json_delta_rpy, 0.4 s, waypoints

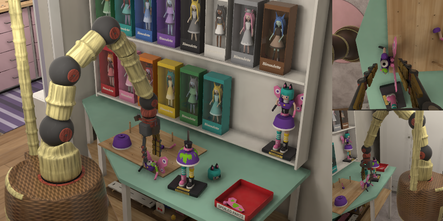R 483 149 880, 2 0 -100, 93 37 2, 61. Base. Camera -323 -1654 2064, 40 81 -44, 90 -44 -1

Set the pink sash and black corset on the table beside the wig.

{"arm": {"position": {"x": 13.7, "y": -61.5, "z": 69.1}, "rotation": {"roll": -0.4, "pitch": 0.7, "yaw": 26.2}, "grip": 0.40}}
